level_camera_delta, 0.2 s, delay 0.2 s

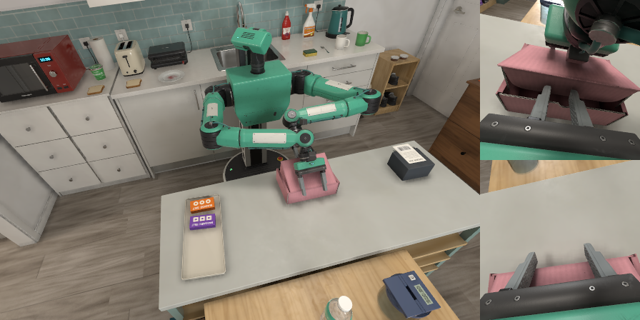R 234 769 609, 15 75 -65, -98 1 -21, 76. L 219 753 763, 17 48 -86, -98 -1 -20, 30. Base. Camera 842, -5 69 72, 100 8 0

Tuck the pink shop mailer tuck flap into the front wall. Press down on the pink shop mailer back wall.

R500503501495499499499 L504497508500500499500 B500500500
